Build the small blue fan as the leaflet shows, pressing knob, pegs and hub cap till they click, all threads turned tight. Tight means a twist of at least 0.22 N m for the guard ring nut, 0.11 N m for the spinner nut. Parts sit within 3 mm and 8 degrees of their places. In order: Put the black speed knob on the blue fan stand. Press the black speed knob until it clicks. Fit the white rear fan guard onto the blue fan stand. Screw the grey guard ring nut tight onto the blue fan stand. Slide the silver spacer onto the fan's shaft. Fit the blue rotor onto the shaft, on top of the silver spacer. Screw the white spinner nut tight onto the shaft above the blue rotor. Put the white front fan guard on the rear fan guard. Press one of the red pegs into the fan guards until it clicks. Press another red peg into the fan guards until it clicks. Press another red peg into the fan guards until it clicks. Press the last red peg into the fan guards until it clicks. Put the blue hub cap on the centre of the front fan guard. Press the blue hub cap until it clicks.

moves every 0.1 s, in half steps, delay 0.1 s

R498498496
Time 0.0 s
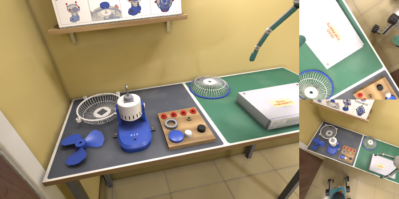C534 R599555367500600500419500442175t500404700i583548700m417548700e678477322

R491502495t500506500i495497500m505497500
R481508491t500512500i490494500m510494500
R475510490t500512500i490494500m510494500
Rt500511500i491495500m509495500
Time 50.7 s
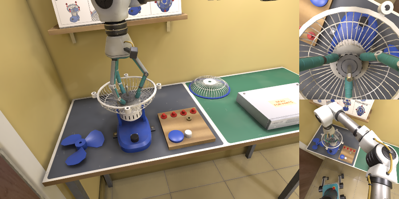C534 R476577369500600499401500487047t500471699i526515699m473514699e563498350

R499498498500346500500t500496500i504502500m497503500
R499498498500340500500t500496500m498503500
R499498498500338500500m498503500
R501498497500338500500
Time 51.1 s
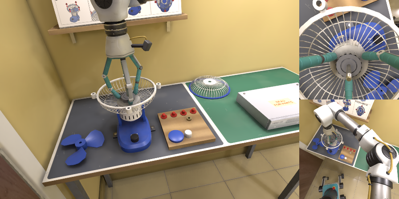C534 R475577369500600499442499419055t500467699i529517699m470517699e562497350

R501498497500338500500m500501500
R501498497500336500500
R499498498500336500500
R501498497500336500500
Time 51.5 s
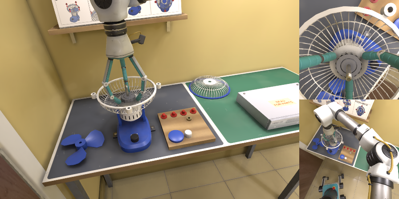C534 R476578369501600499527499404056t500466699i530517699m469518699e562496351

R500498496501338502500
R500498496501338502500
R499498498500338500500m501499500
R499498498500336500500
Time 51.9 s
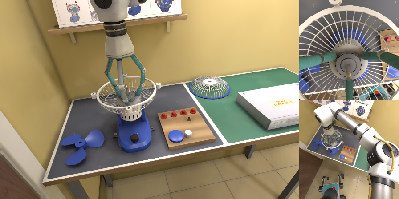C534 R476577369501600500587499450056t500466699i529517699m470518699e562495351

R499498498500336500500
R499498498498336501500
R501498497498336501500t500502500i498498500m502499500
R500498496498338501500t500504500i496497500m504498500
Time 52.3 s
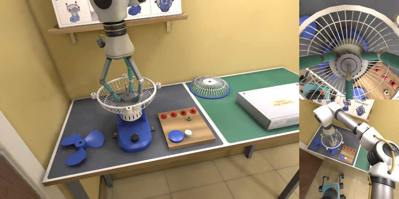C534 R476577369501600500588499547055t500466699i529517699m470517699e562493351

R500498496500346500500t500504500m504498500
R500498496500386500500t500504500i496497500m504498500
R498498496500434500500t500504500i501500500m504498500
Rt500499500m504498500
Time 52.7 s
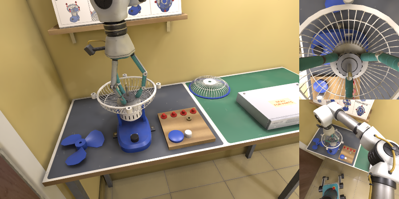C534 R476577369500600500531500595047t500470699i526516699m475515699e562493351

Rt500502499i496496499m503498499
Rt500509498i487491497m511494497
R499498498t500516496i480488494m519489494
Rt500517496i479487494m522488493
R501498497500526500500
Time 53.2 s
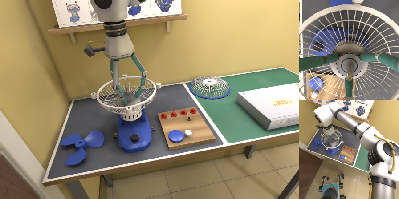C534 R475578369500600500524500597044t500472699i525515699m476513699e562492351

R501498497500572500500
R501498497500614500500
R499498498500642500500i478489493m520488493e500502500
R499498498502652499500
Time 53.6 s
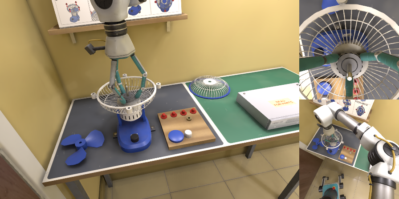C534 R476578369500600500551500586043t500472699i526514699m477514699e562493351

R499498498502656499500
R499498498502658499500
R499498498500658500500
R502498499500658500500i478490494m519487494
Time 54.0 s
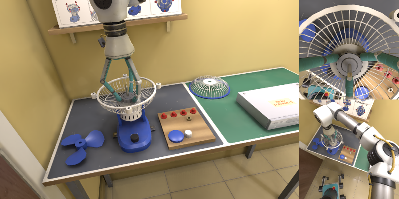C534 R475578369501600500598499519043t500472699i525514699m477514699e562493351

R502498499500658500500
R502498499500660500500
R501498497500660500500
R501500497500660500500
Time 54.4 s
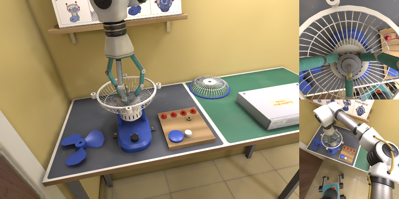C534 R475578369500600499579499438043t500472699i525514699m476513699e562495351

R503500496502658499500i478491494m519487493
R503500496501658497500
R503500496501658497500
R503500496500654500500
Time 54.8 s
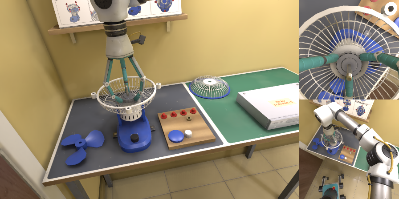C534 R475578369500600499504499400043t500472699i524514699m476514699e562496351

R503498496500644500500
R503498496500632500500i478492494
R500498496501618497500
R500498496501600497500t500514496i477495493m517481493
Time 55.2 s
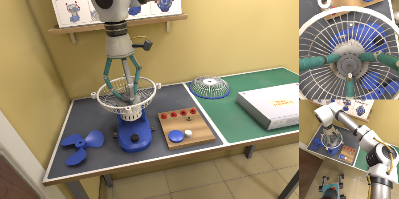C534 R476578369500600499431499428043t500473699i525512699m477517699e563498350

R500498496500582500500i475499493m514477493e500500500
R500498496500560500500t500515496i475502494m512474493
R500498500500538500500i477503495m512472494
Ri478505495m511470493
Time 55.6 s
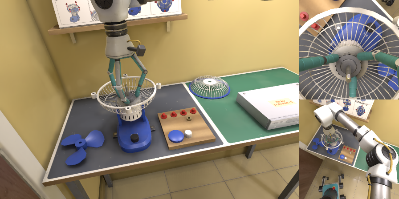C534 R476578368500600499405500468042t500472698i524509698m479521699e563498350

hold
hold
hold
Rt500512497i487498497m513483495
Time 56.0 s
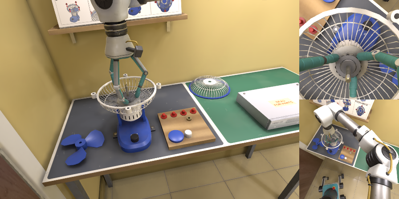C534 R476578368500600499403500475042t500472699i524509698m480521699e563498350

Rt500504499i494501499m503492499
Rt500501500i503496500m499501500
R502498499t500499500i503496500m497501500
Rt500499500i503496500
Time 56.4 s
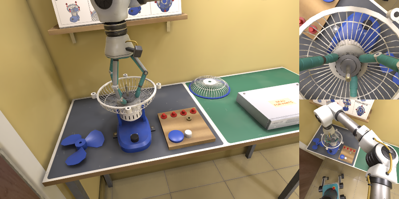C534 R475578369500600499403500476044t500471699i523515699m481522698e563498350

Rt500498500i503497500m497500501
Rt500497500i503498500m496501501
Rm495501501
Rt500499500m495501500
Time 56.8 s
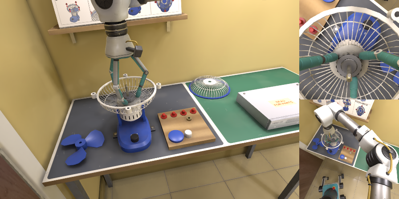C534 R476578369500600499403500476049t500469699i528512699m479523699e563498350

hold
R499496498m496500501
R500480496500498500500i500501500m497500501
R504464494500494500500t500501501i496503501m496492501
